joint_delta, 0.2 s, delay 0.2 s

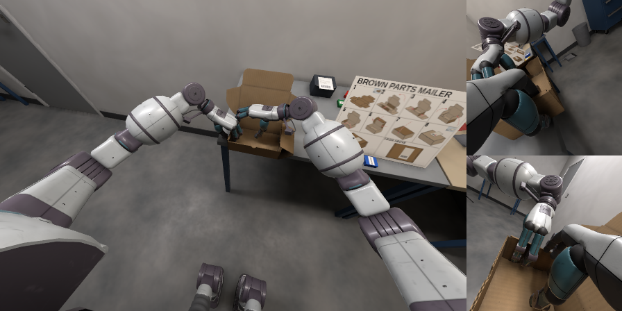R joints 63 26 -42 96 80 -59 -37, 698 67 845, 3 38 -93, 24 90 37, 94, tips 21 2 153, 31 120 154, 6 113 155. L joints 60 42 -38 100 91 -73 -58, 647 138 806, 1 -17 -99, 1 99 -17, 4, tips 21 -48 151, 30 -72 154, 5 -73 153. Torso joints 439. Base. Camera 198 16 1381, 53 13 -84, 23 -97 0

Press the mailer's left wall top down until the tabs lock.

R500496486478482496509485t500500500i497458498m500499500 L500496497491501498494496t505484494i499514495m501509496 T499 B500500500
